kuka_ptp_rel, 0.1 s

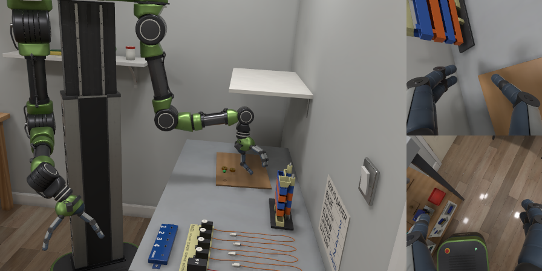R joints 4 -12 95 47 -65 61, 488 -169 810, 50 0 -87, 0 -100 0, 126, tips 0 -88 137, 12 87 139, -12 87 139. L joints 66 5 96 7 -102 -38, 351 620 902, 65 23 -72, -62 -39 -68, 62, tips 0 40 146, 12 -40 146, -12 -39 147. Torso joints 715. Base. Camera 1577 -265 1556, -84 42 -33, 43 90 5

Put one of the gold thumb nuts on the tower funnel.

L: PTP_REL {A1 0.82, A2 1.33, A3 -1.84, A4 -5.53, A5 -0.70, A6 -9.93}
L: GRIP(62.2)
